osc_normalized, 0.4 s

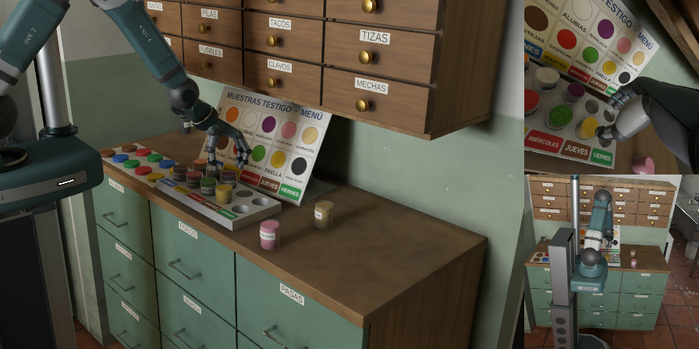R 139 522 977, 0 0 -100, 18 98 0, 50, tips 15 14 124, 21 79 126, 4 79 125. Base. Camera 1249 -232 1500, -73 57 -38, 62 79 0

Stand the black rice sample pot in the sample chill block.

[0.000, 0.000, 0.000, 0.000, 0.000, 0.000, -0.04, 0.000, 0.000, 0.000, 0.000, 0.000, 0.000, 0.000, 0.000, 0.000, -0.751, -0.001, 0.004]
